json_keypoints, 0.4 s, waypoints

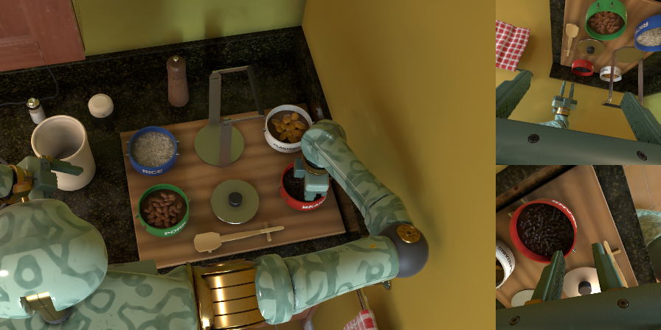R 347 -489 155, 0 0 -100, -98 20 0, 34. L 326 0 314, 3 -71 -70, 100 4 0, 110. Base. Camera -253 -162 1489, 45 -13 -88, -18 -98 5
{"right": {"points": [347.2, -488.7, 275.5, 373.7, -493.9, 155.5, 321.0, -483.2, 155.5]}, "left": {"points": [322.2, 85.6, 398.0, 390.6, 2.7, 313.9, 260.7, -2.6, 314.0]}, "base": [0.0, 0.0, 0.000]}

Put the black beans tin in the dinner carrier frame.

{"right": {"points": [351.2, -493.8, 204.9, 378.0, -499.3, 85.0, 325.3, -488.8, 84.8]}, "left": {"points": [321.3, 84.9, 340.5, 390.4, 2.2, 256.7, 260.5, -3.2, 255.8]}, "base": [0.1, 0.0, 0.000]}
